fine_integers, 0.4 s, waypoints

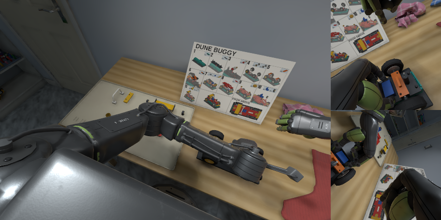R 475 -269 160, 43 17 -89, -7 99 16, 0, tips 21 44 80, 17 48 124, 6 43 75, -10 40 66, -22 39 60. L 360 -199 61, -2 -25 -97, -100 2 1, 19, tips 15 -24 124, 15 -70 125, 6 -45 63, -10 -43 56, -22 -42 51. Base. Head 22 55. Camera 89 24 624, 53 22 -82, 38 -93 0
47460,-26936,15951,-419,26864,2313,0,2081,4449,8001,1722,4764,12445,569,4310,7461,-979,4025,6623,-2241,3895,5960,36004,-19927,6068,20643,-20928,2534,1883,1458,-2358,12437,1494,-6957,12529,636,-4525,6268,-992,-4271,5608,-2186,-4166,5074,0,0,0,3884,9547

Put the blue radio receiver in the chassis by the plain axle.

47480,-26942,15942,-420,26868,2313,0,2079,4458,7998,1710,4747,12471,592,4356,7492,-977,4026,6614,-2239,3896,5952,36061,-19940,6777,20645,-20928,2527,2462,1466,-1996,12427,1509,-7189,12519,636,-4525,6368,-986,-4185,5711,-2186,-4165,5172,-9,-13,2,3878,9545
